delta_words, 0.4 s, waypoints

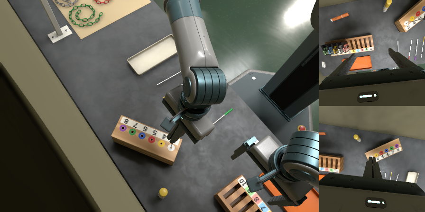R 62 726 206, -16 98 -12, -58 0 81, 2. L 265 703 95, 0 100 0, -58 0 81, 128. Camera 932, 3 92 38, 100 -3 0

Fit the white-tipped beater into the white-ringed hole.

R right 1 down 8 close 2 L right 0 tipaway 0
